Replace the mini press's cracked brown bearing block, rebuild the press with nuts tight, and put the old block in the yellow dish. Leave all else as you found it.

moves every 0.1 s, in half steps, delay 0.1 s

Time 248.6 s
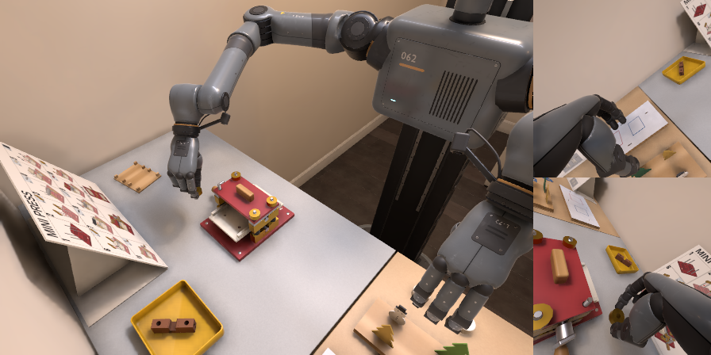C543 R451631388500600500490500401010t516527624i525563624m506545565r487542558e492568491 L554599300500600500571500571058t517491624i527416625m506416625r484416621e661549314

R555454506500474500500
R549472505502480498500
R529488504502488498500
hold
hold
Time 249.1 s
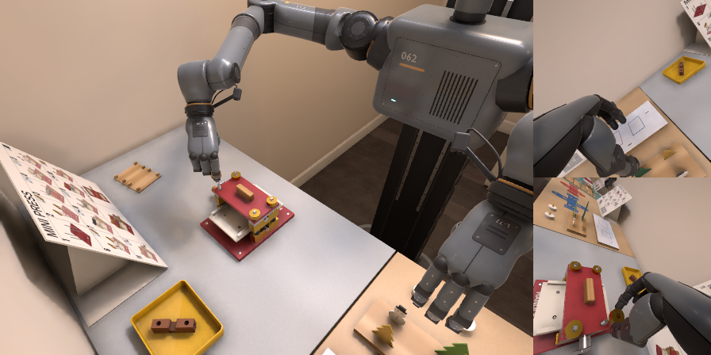C543 R462622389500600500508500400010t516527624i525563624m506545565r487542558e493564494 L554599300500600500571500571058t517491624i527416625m506416625r484416621e661549314

hold
R504510501
R507520503
R507524503
R502522500
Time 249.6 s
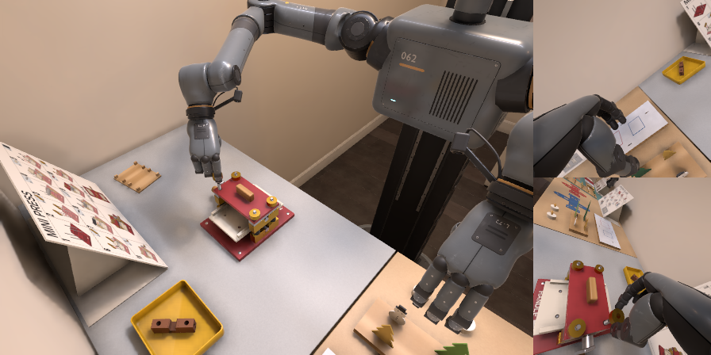C543 R463625389500600500508500400010t516527624i525563624m506545565r487542558e494565494 L554599300500600500571500571058t517491624i527416625m506416625r484416621e661549314

R500516498
R498508498
R500504498
R500506500
R500508500
